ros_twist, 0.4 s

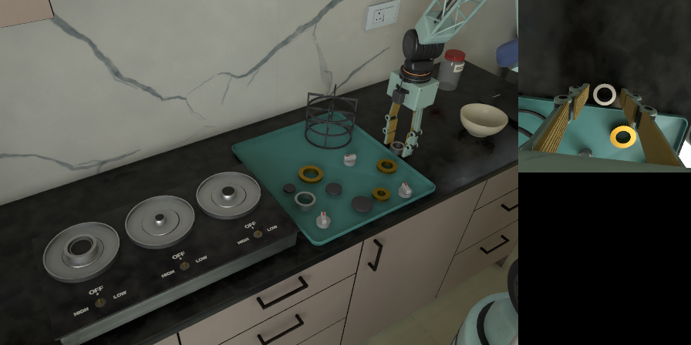R 671 -244 881, 0 0 -100, -100 0 0, 70. Camera -103 714 1737, 66 -37 -65, -50 -87 -1

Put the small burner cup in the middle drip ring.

twist: {linear: {x: 0.000, y: 0.000, z: 0.000}, angular: {x: 0.00, y: 0.00, z: 0.00}}
gripper: {position: 0.041}
